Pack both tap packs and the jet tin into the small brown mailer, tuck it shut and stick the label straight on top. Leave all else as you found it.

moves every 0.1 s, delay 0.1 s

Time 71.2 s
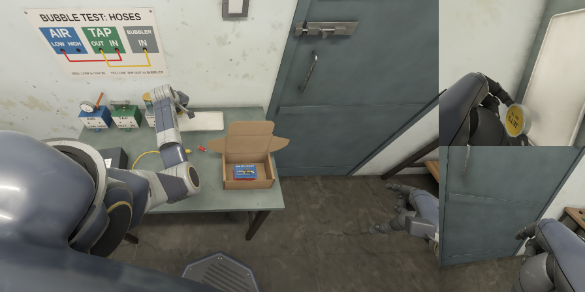C555 R594614287488594533557479579072t515488623i515605624m506543574r490540566l479539559e551633220 L456660410470594516452500412028t515483624i515425625m507455563r490458556l478458550e474621306 E526555

L515482449500494500500
L514482449500494500500
L514482450500494500500
L514483451499493500500
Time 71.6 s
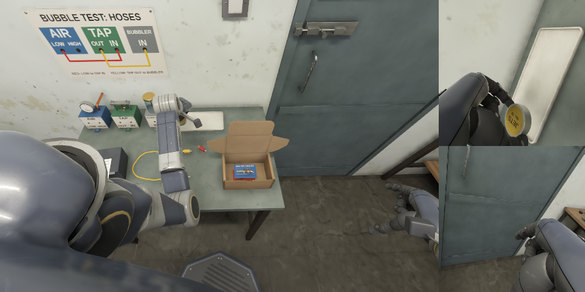C555 R594614287488594533557479579072t515488623i515605624m506543574r490540566l479539559e551633220 L461652390469594515459501409028t515483624i515425625m507455563r490458556l478458550e474629288 E526555

L514483451499493500500
L514483450499494500500
L515483450499494500500
L516483451499493500500
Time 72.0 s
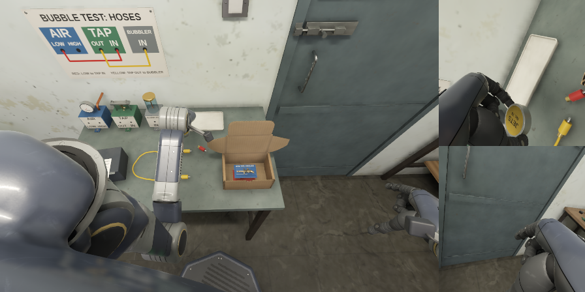C555 R594614288488594533557480579072t515488623i515605624m506543574r490540566l479539559e551633220 L468645369467594512468501405028t515483624i515425625m507455563r490458556l478458550e466633272 E526555

L519486452499493499500
L523489454499494499500
L527491456499494500500
L531492458499493500500
